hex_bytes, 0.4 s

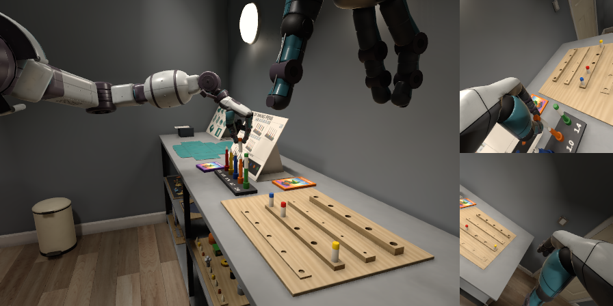R 115 10 314, 0 100 0, 93 0 37, 119, tips 21 -14 152, 30 130 154, 6 130 155. L 39 214 1127, 4 100 0, -98 4 21, 1, tips 21 -42 153, 24 -72 155, 9 -55 79. Base. Camera 415, 0 23 97, 100 2 0

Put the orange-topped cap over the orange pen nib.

8008008008008008000008008008008008008008008008007EA7FB96E7CD7E5801FF9800800800800800800800800800800800800
